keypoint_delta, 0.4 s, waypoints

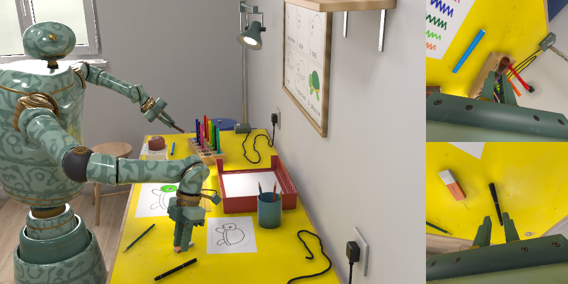R -118 695 1087, -20 97 -16, 62 0 -78, 23. L -224 651 2037, 70 72 -1, 63 -61 48, 11. Base. Camera 769, -2 35 94, 100 4 0

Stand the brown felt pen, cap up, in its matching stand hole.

R500500500 L516475424493506499504495534 B500500500
